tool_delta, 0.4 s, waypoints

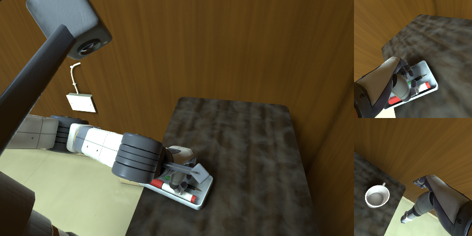R 18 195 0, 0 100 0, 98 0 -22, 96, tips 15 -12 123, 21 106 124, 4 106 125, -13 107 122, -28 104 102. L -4 471 317, 11 99 -6, -42 -1 -91, 5, tips 17 -32 106, 19 -58 107, 6 -45 65, -10 -42 58, -22 -41 52. Camera 1313, -4 64 77, 100 6 0

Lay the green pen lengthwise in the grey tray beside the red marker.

R500500500 L505502466500500500499t500499501i499498500m500501507r500501505l500502506
